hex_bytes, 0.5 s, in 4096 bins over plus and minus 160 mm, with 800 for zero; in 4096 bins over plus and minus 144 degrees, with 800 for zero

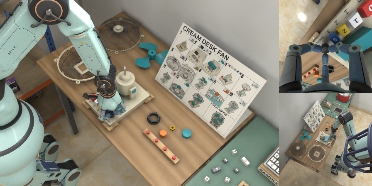R -116 1114 688, 1 100 0, 57 -1 82, 19, tips 0 -18 132, 15 8 132, -15 8 132. Base. Camera 1168, 0 81 58, 100 0 0

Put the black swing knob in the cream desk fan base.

8037FD8648008007FEF768008008008077F17FA7F47FE80A800800800
